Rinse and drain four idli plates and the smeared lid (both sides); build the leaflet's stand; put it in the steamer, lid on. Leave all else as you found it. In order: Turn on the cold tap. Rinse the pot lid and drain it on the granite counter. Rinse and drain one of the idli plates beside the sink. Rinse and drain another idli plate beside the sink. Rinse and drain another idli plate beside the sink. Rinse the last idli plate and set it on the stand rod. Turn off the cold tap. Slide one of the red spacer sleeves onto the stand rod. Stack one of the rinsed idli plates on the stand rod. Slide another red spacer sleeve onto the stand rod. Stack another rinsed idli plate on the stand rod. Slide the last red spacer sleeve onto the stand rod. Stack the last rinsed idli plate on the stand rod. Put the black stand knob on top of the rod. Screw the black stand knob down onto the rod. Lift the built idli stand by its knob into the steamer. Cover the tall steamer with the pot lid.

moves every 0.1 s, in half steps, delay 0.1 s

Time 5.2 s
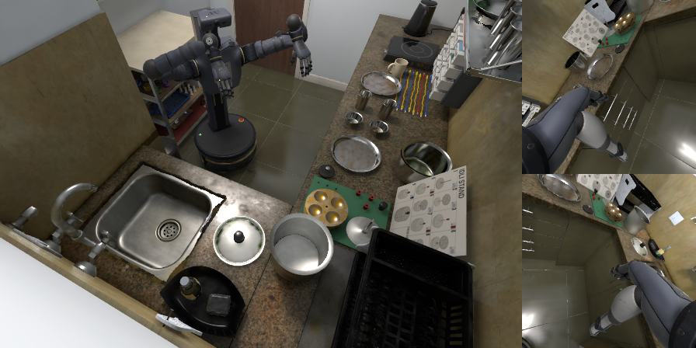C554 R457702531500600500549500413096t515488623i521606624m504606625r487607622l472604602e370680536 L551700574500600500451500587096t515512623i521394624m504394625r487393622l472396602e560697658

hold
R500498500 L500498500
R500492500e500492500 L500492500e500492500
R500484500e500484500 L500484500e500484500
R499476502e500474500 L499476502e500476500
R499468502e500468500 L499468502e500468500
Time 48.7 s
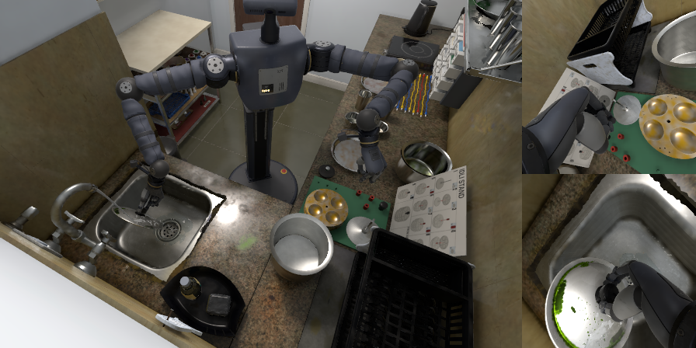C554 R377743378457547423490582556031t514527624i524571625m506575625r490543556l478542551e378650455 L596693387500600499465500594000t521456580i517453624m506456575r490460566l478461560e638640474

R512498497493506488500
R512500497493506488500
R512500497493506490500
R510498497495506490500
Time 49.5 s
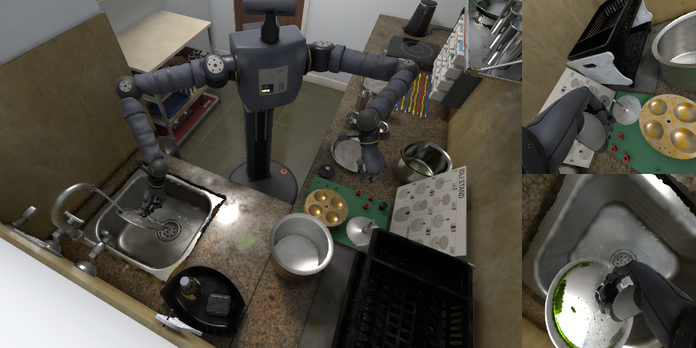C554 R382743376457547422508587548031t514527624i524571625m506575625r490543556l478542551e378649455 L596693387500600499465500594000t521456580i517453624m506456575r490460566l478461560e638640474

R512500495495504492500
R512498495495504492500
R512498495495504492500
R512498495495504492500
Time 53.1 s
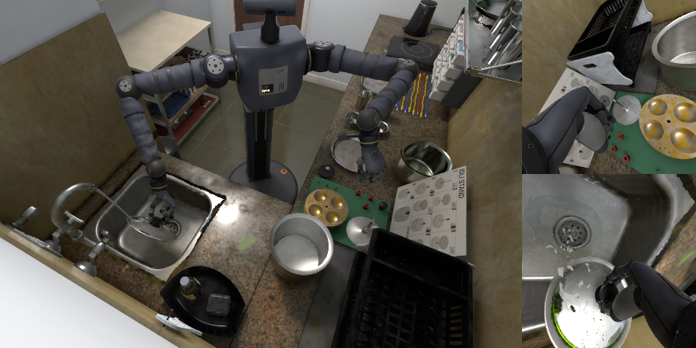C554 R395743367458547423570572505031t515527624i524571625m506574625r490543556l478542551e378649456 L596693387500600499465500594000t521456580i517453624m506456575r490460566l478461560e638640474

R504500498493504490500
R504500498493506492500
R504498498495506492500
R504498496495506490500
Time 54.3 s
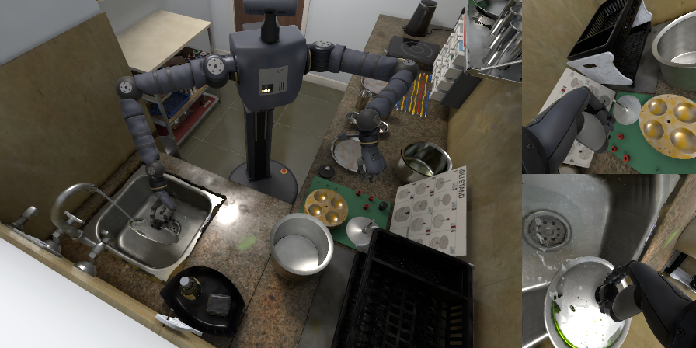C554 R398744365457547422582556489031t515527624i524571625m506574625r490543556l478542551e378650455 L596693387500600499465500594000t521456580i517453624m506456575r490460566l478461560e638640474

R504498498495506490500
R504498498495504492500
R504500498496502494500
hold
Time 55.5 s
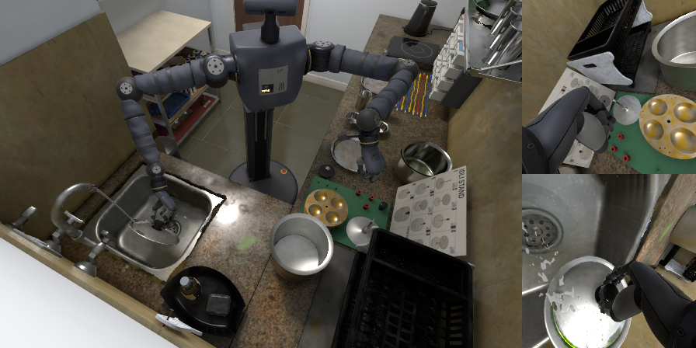C554 R398744364458547422585550484031t515527624i524571625m506574625r490543556l478542551e378650455 L596693387500600499465500594000t521456580i517453624m506456575r490460566l478461560e638640474

hold
hold
hold
hold
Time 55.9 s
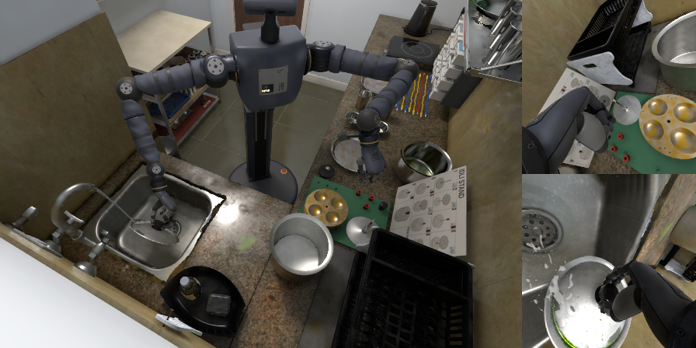C554 R398744364458547422585550484031t515527624i524571625m506574625r490543556l478542551e378650455 L596693387500600499465500594000t521456580i517453624m506456575r490460566l478461560e638640474

hold
hold
hold
hold
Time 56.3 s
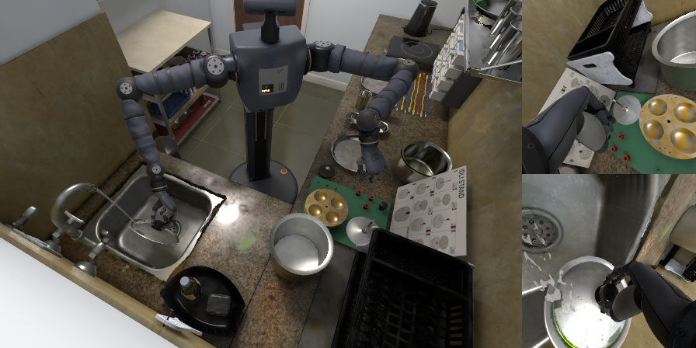C554 R398744364458547422585550484031t515527624i524571625m506574625r490543556l478542551e378650455 L596693387500600499465500594000t521456580i517453624m506456575r490460566l478461560e638640474

hold
hold
hold
hold
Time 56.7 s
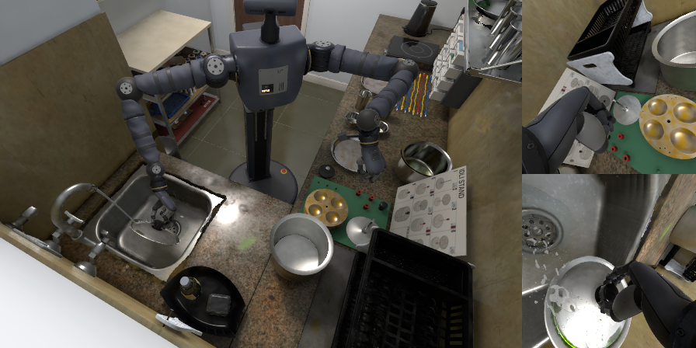C554 R398744364458547422585550484031t515527624i524571625m506574625r490543556l478542551e378650455 L596693387500600499465500594000t521456580i517453624m506456575r490460566l478461560e638640474

hold
hold
hold
hold
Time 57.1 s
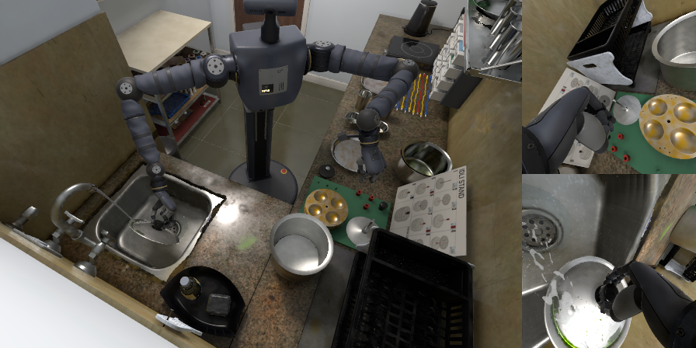C554 R398744364458547422585550484031t515527624i524571625m506574625r490543556l478542551e378650455 L596693387500600499465500594000t521456580i517453624m506456575r490460566l478461560e638640474

hold
hold
hold
hold
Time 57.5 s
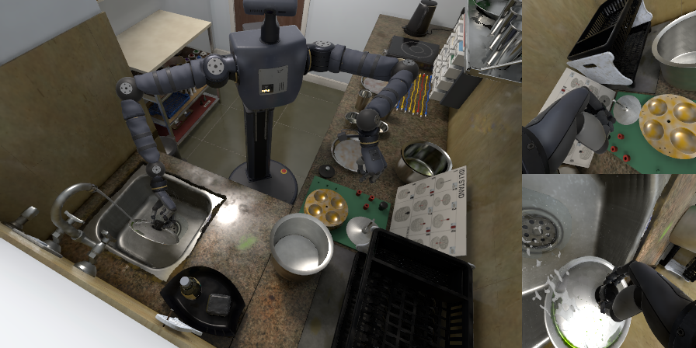C554 R398744364458547422585550484031t515527624i524571625m506574625r490543556l478542551e378650455 L596693387500600499465500594000t521456580i517453624m506456575r490460566l478461560e638640474

hold
hold
hold
hold
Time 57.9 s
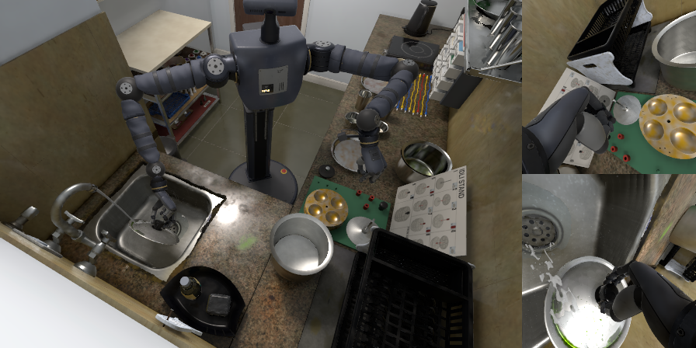C554 R398744364458547422585550484031t515527624i524571625m506574625r490543556l478542551e378650455 L596693387500600499465500594000t521456580i517453624m506456575r490460566l478461560e638640474

Rt502528490
hold
hold
hold
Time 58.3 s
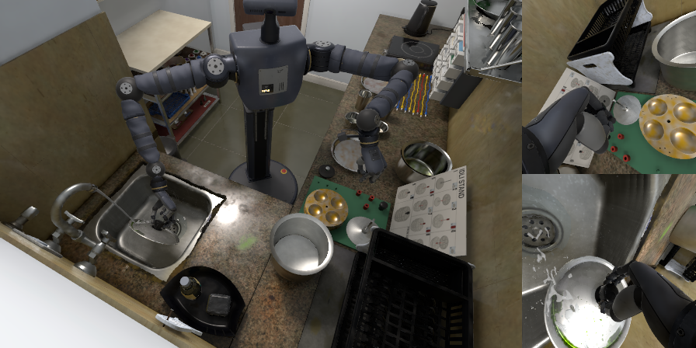C554 R398744364458547422585550484031t515527624i524571625m506574625r490543556l478542551e378650455 L596693387500600499465500594000t521456580i517453624m506456575r490460566l478461560e638640474

hold
hold
hold
hold
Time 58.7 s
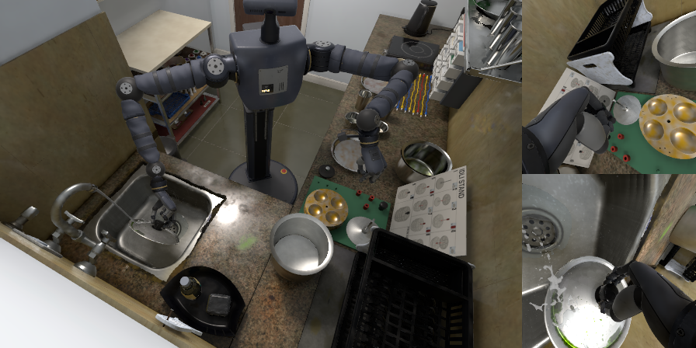C554 R398744364458547422585550484031t515527624i524571625m506574625r490543556l478542551e378650455 L596693387500600499465500594000t521456580i517453624m506456575r490460566l478461560e638640474

hold
hold
hold
hold
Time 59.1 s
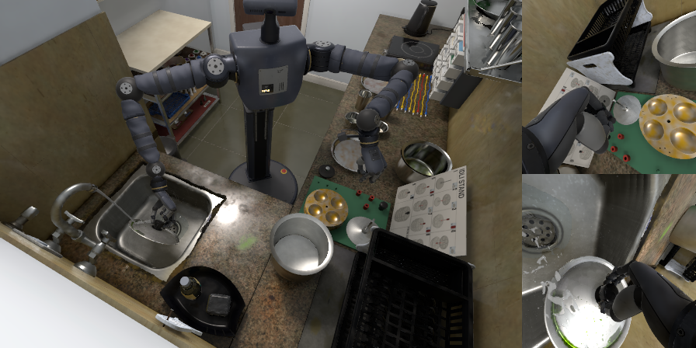C554 R398744364458547422585550484031t515527624i524571625m506574625r490543556l478542551e378650455 L596693387500600499465500594000t521456580i517453624m506456575r490460566l478461560e638640474

R500498500498506496500
R500498498495510490500
R502498498493512486500
R502498498493512486500
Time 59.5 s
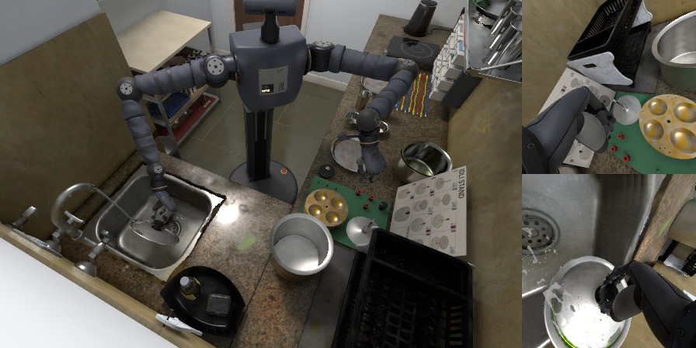C554 R398744364456547423587545478031t515527624i524571625m506574625r490543556l478542551e378651455 L596693387500600499465500594000t521456580i517453624m506456575r490460566l478461560e638640474

R504498500493512486500
R502498500493512486500
R502498498493510486500
R502496498493510488500
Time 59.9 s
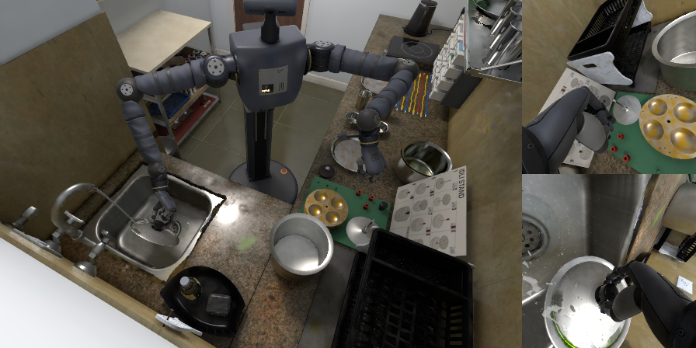C554 R399744363455548425589534469031t515527624i524571625m506574625r490543556l478542551e378651455 L596693387500600499465500594000t521456580i517453624m506456575r490460566l478461560e638640474

R502498498493512488500
R502498500493512486500
R502498500493510486500
R502498498491510487500
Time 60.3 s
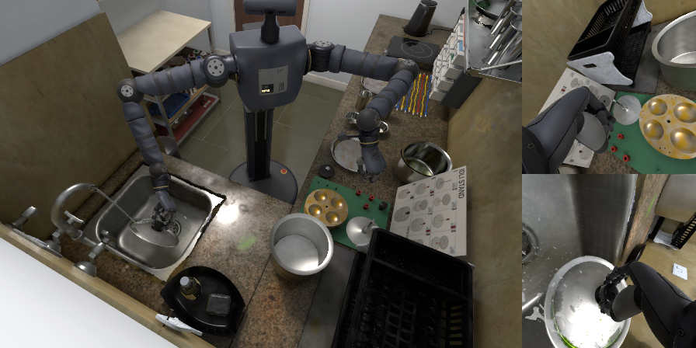C554 R399744363453549426588524460031t515527624i524571625m506574625r490543556l478542551e379652454 L596693387500600499465500594000t521456580i517453624m506456575r490460566l478461560e638640474

R502498498491512487500
R502498498493512488500
R502500500493512488500
R502500500493510486500
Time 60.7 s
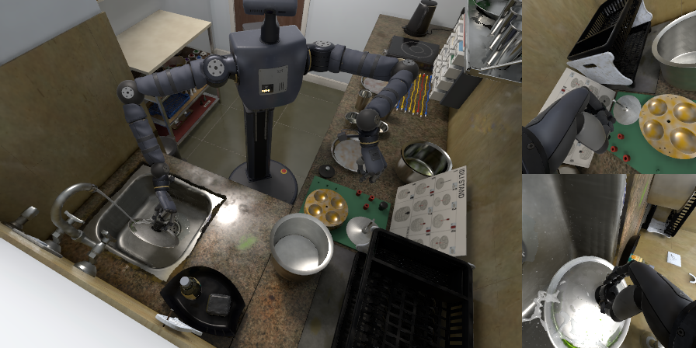C554 R399744362452549428586513451031t515527624i524571625m506574625r490543556l478542551e379653453 L596693387500600499465500594000t521456580i517453624m506456575r490460566l478461560e638640474

R502498498493510486500
R500496498493512488500
R502498498493512488500
R502498500493510486500
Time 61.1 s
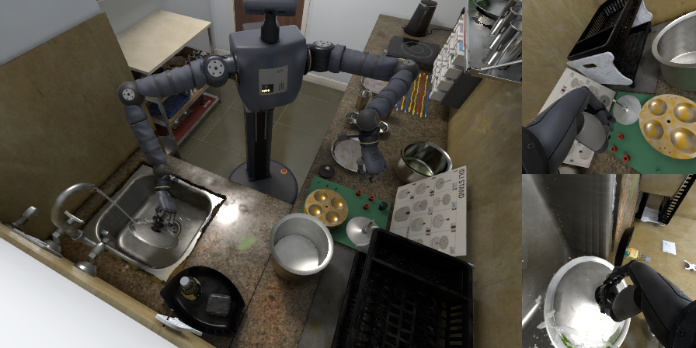C554 R399743362451550429583503444031t515527624i524571625m506574625r490543556l478542551e379654453 L596693387500600499465500594000t521456580i517453624m506456575r490460566l478461560e638640474

R502498498493510486500
R502498498493512488500
R502498498493512488500
R502498500493512488500
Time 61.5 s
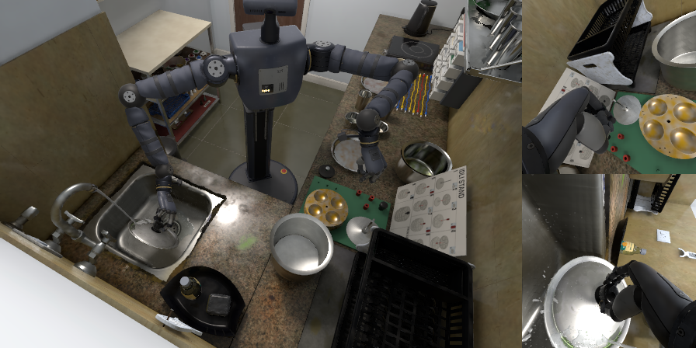C554 R400744361450552431578492438031t515527624i524571625m506574625r490543556l478542551e380655452 L596693387500600499465500594000t521456580i517453624m506456575r490460566l478461560e638640474

R502498498493510488500
R502498498493510488500
R500498498493510488500
R502498500493510490500
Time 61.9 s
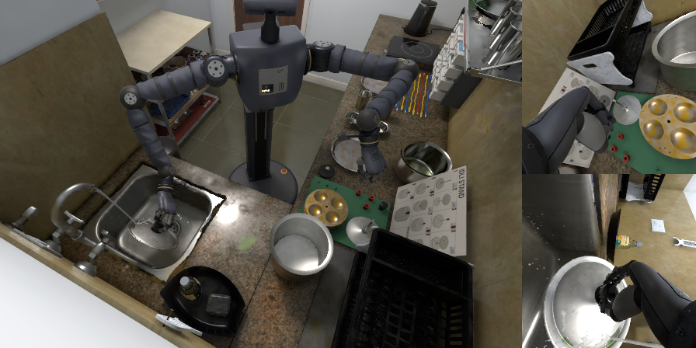C554 R400743361449553432571482432031t515527624i524570625m506574625r490543556l478542551e381657451 L596693387500600499465500594000t521456580i517453624m506456575r490460566l478461560e638640474

R502498498493510490500
R502498498493510490500
R500498498493510492500
R502498498493510492500
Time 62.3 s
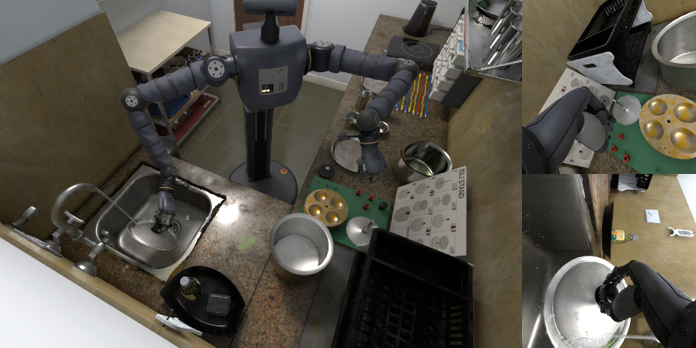C554 R400743361448554434565474428031t515527624i524570625m506574625r490543556l478542551e381658450 L596693387500600499465500594000t521456580i517453624m506456575r490460566l478461560e638640474

R502498498493510490500
R502498500493510490500
R500498500493510490500
R502498498493508492500
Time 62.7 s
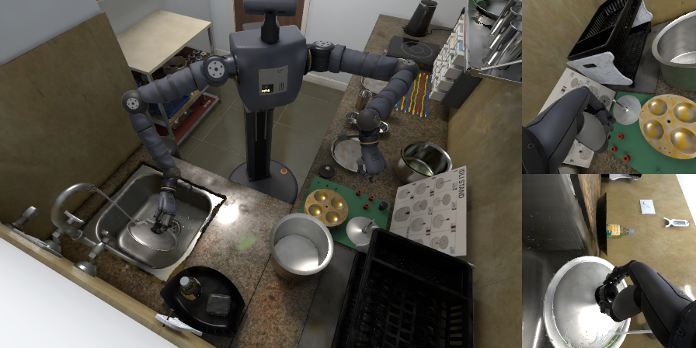C554 R400743360447554435557466425031t515527624i524570625m506574625r490543556l478542551e382660449 L596693387500600499465500594000t521456580i517453624m506456575r490460566l478461560e638640474

R502498498493508492500
R502498498493510490500
R500498498493510490500
R500498498493510490500
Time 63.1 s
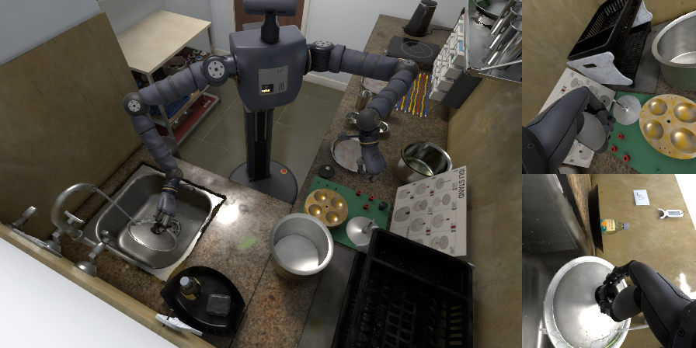C554 R400743360446555436550459423031t515527624i524570625m506574625r490543556l478542551e383662447 L596693387500600499465500594000t521456580i517453624m506456575r490460566l478461560e638640474

R502498498493510490500
R502498500493510492500
R502498500493510492500
R502496498493510490500
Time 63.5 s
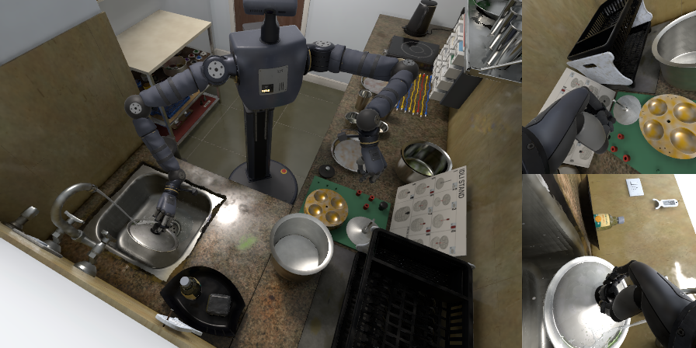C554 R400743359445556437541452422031t515527624i524570625m506574625r490543556l478542551e384664446 L596693387500600499465500594000t521456580i517453624m506456575r490460566l478461560e638640474

R502496498493510490500e507504487
R502498498493508492500
R500498498493508492500
R500498498493510490500
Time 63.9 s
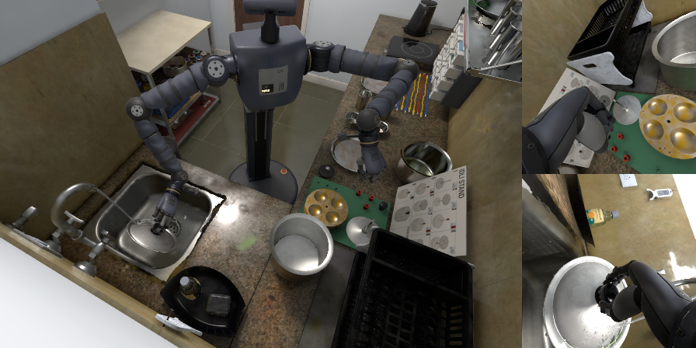C554 R400743359445556438532446422031t515527624i524570625m506574625r490543556l478542551e385665444 L596693387500600499465500594000t521456580i517453624m506456575r490460566l478461560e638640474

R500496498491510491500
R502498498493510490500
R502498500493510492500
R502498500493510492500
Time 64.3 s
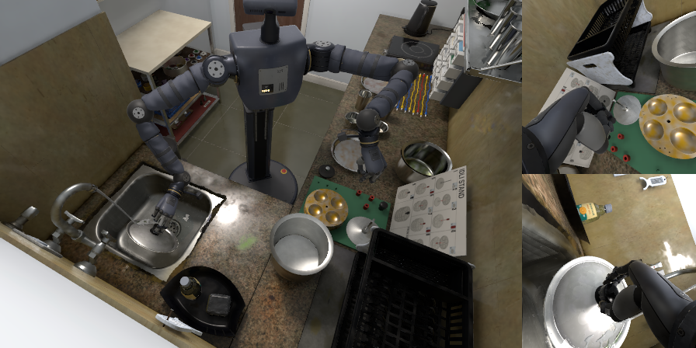C554 R400743358444557440523440423031t515527624i524570625m506574625r490543556l478542551e386667443 L596693387500600499465500594000t521456580i517453624m506456575r490460566l478461560e638640474

R500498498493510490500
R502498498493510490500
R502498498493508490500
R502498498493508492500
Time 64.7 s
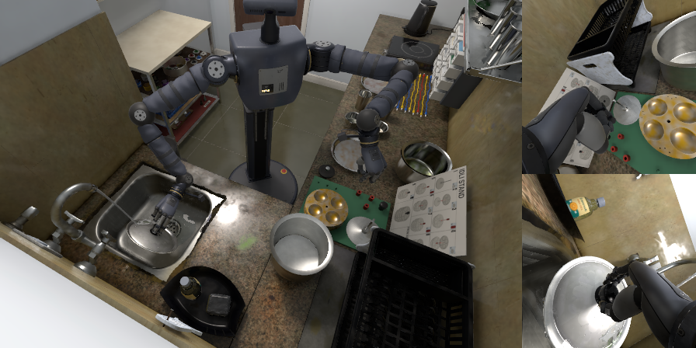C554 R400743358445558441513436425031t515527624i524570625m506574625r490543556l478542551e387669442 L596693387500600499465500594000t521456580i517453624m506456575r490460566l478461560e638640474

R500498496494508494500
R502498496496508494500
R502498494496506494500
R500496494494504494500
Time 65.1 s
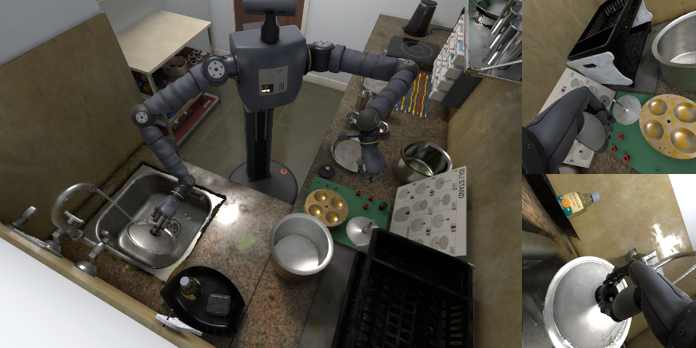C554 R401743357444559442506432427031t515527624i524570625m506574625r490543556l478542551e388670441 L596693387500600499465500594000t521456580i517453624m506456575r490460566l478461560e638640474

R500498496496504496500
R500498500
hold
hold
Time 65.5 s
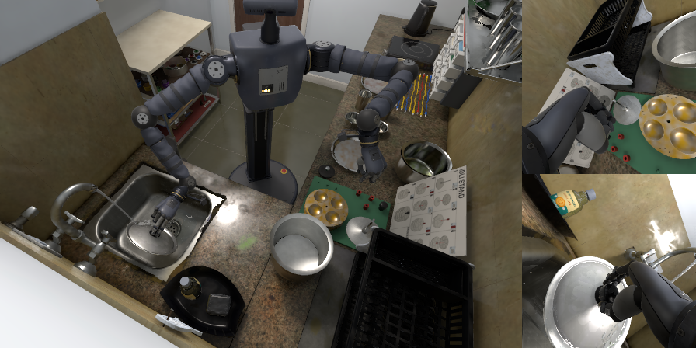C554 R400743356444559442503431428031t515527624i524570625m506574625r490543556l478542551e389671441 L596693387500600499465500594000t521456580i517453624m506456575r490460566l478461560e638640474

hold
R500498498498500498500
R500498496496502496500
hold
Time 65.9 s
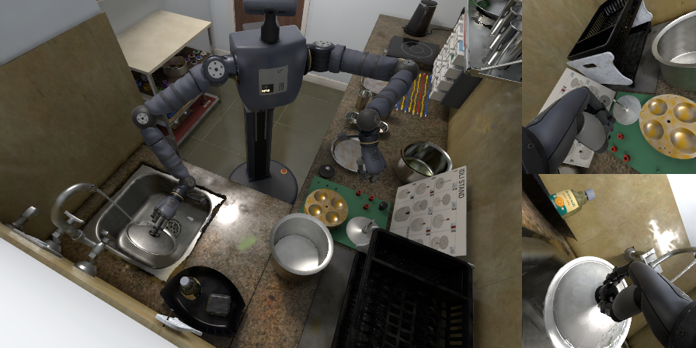C554 R400743356445559441502430429031t515527624i524570625m506574625r490543556l478542551e389671441 L596693387500600499465500594000t521456580i517453624m506456575r490460566l478461560e638640474

R500500500498504498500
R498500502
R498498504500500502500
R497498508502498504500
